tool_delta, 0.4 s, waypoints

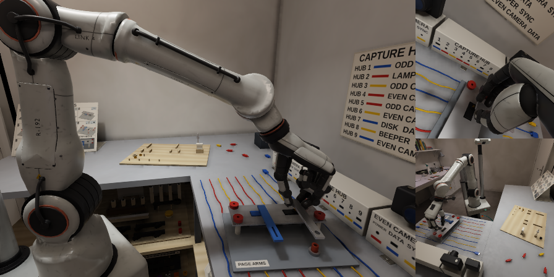R 226 292 454, -1 100 0, 100 1 2, 14, tips 21 50 176, 33 85 178, 9 86 177, -14 60 79, -31 60 72. Base. Camera 380, 0 27 96, 100 0 0

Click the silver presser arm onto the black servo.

R506503508496491501486t503522493i498487495m500490496r500500500l501500500 B500500500
